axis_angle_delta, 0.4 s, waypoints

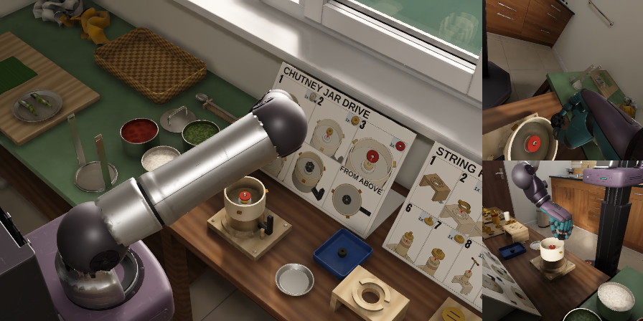R 501 211 179, 1 0 -100, -69 73 0, 14, tips 15 27 124, 16 67 125, 7 45 63, -10 43 56, -22 42 51. Base. Camera -172 -655 1313, 45 55 -71, 77 -64 0

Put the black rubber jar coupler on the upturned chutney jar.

position: 2.2 -4.1 -2.7; rotation: -0.02 0.02 1.00 37.0; gripper: 0.0; thumb: 0.2 1.9 -0.5; index: 0.2 -1.9 -0.6; middle: 0.0 0.0 0.0; ring: 0.0 0.0 0.0; little: 0.1 -0.1 0.0
base: 0.0 0.0 0.0
